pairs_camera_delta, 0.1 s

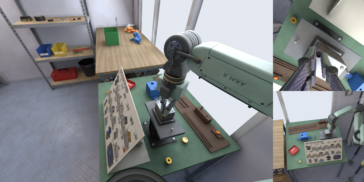R 114 72 448, 0 75 67, -73 -45 50, 8. Base. Head 0 42. Camera 585, 0 -74 -67

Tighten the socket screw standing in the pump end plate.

position x=+3 y=+1 z=-1 rotation rx=+0.0 ry=+22.6 rz=+19.7 grip=-8 | base forward=+0 left=+0 turn_left=+0.0
